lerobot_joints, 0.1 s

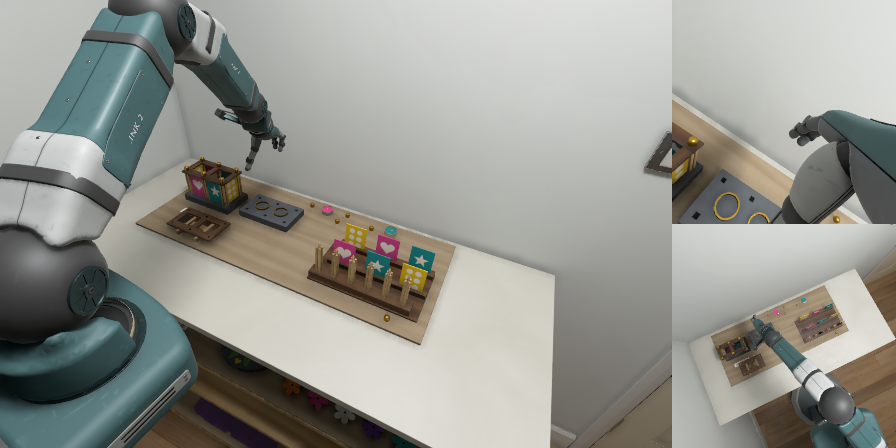R joints -22 51 82 8 21, 700 281 217, -2 22 -98, 100 9 0, 96, tips 16 -23 117, 21 117 118, 4 117 118. Torso joints 763. Base. Camera -7 -368 724, 69 39 -62, 52 -85 4
{"j1.pos": -21.5, "j2.pos": 51.0, "j3.pos": 82.0, "j4.pos": 8.3, "j5.pos": 20.6, "grip.pos": 100, "thumb_x.pos": 15.6, "thumb_y.pos": -23.2, "thumb_z.pos": 117.3, "index_x.pos": 21.1, "index_y.pos": 116.5, "index_z.pos": 117.6, "middle_x.pos": 4.0, "middle_y.pos": 117.5, "middle_z.pos": 118.5, "t1.pos": 762.6, "forward.pos": 0.0, "left.pos": 0.0, "turn_left.pos": 0.0}

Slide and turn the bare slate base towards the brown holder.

{"j1.pos": -21.5, "j2.pos": 50.7, "j3.pos": 81.8, "j4.pos": 8.7, "j5.pos": 20.5, "grip.pos": 100, "thumb_x.pos": 15.5, "thumb_y.pos": -23.5, "thumb_z.pos": 117.2, "index_x.pos": 21.6, "index_y.pos": 116.7, "index_z.pos": 117.7, "middle_x.pos": 4.0, "middle_y.pos": 117.5, "middle_z.pos": 118.4, "t1.pos": 737.1, "forward.pos": 0.0, "left.pos": 0.0, "turn_left.pos": 0.0}
